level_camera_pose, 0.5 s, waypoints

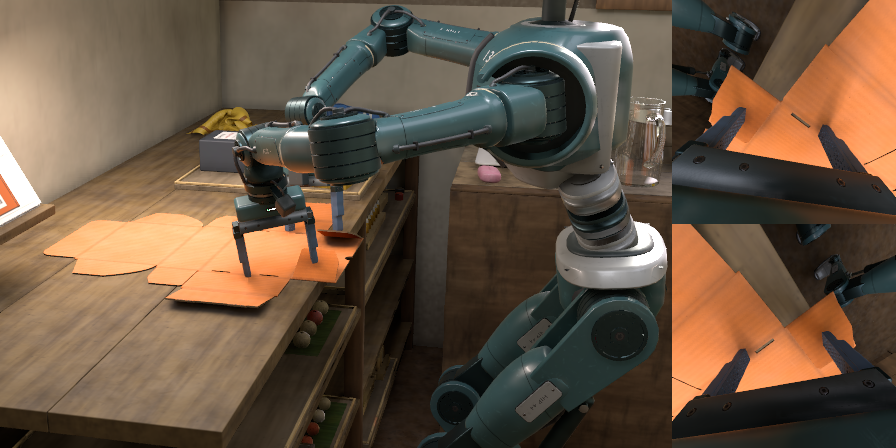R -39 526 1696, 7 98 -20, 81 -17 -56, 102. L -89 527 1490, 14 98 13, -97 16 -17, 102. Base. Camera 552, 0 30 96, 100 -1 0
R490632674507598480581483444102 L478632622514598513403516483102 B500500500

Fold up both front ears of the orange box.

R490629674490598485576498435102 L478629622496599516404501472102 B499500500
